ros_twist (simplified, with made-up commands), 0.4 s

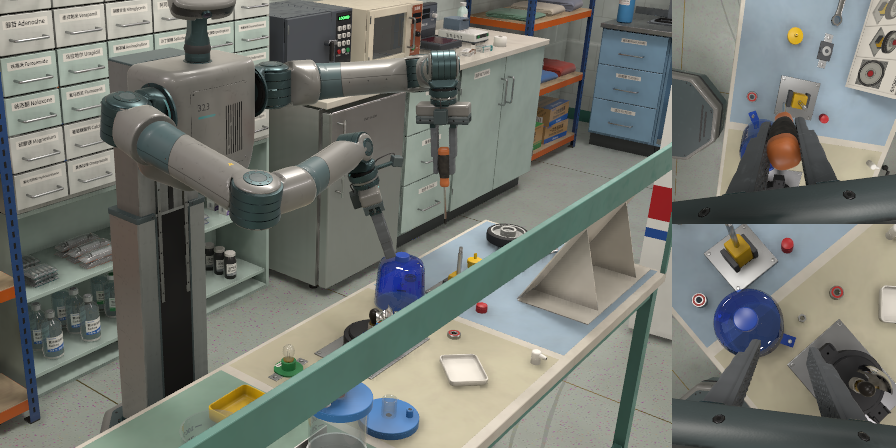R 549 136 180, 26 23 -94, 66 -75 0, 58. L 548 367 318, 10 2 -100, 93 35 10, 29. Base. Camera 1623 -1442 1020, -57 73 -38, 78 63 3

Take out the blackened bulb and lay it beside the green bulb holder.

right_twist: {linear: {x: 0.074, y: -0.238, z: -0.041}, angular: {x: 0.00, y: 0.02, z: -0.74}}
right_gripper: {position: 0.058}
left_twist: {linear: {x: 0.000, y: -0.001, z: 0.000}, angular: {x: 0.00, y: 0.00, z: 0.00}}
left_gripper: {position: 0.019}
cmd_vel: {linear: {x: 0.000, y: 0.000}, angular: {z: 0.000}}
